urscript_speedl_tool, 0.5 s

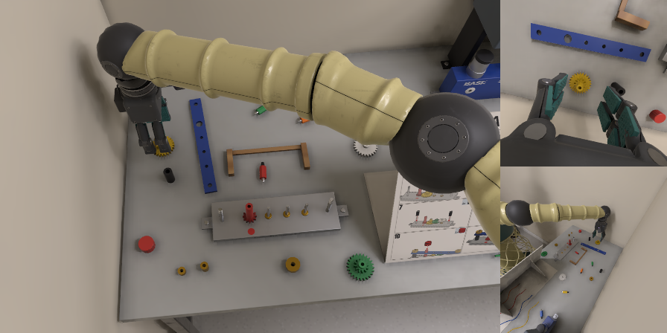R -203 755 479, 1 100 -1, 9 -1 -100, 64. Camera 829, -2 89 46, 100 2 0

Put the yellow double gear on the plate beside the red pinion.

speedl(in_tool([-0.006, -0.004, 0.007, 0.00, 0.00, 0.00]), a=5)
rq_move(108)
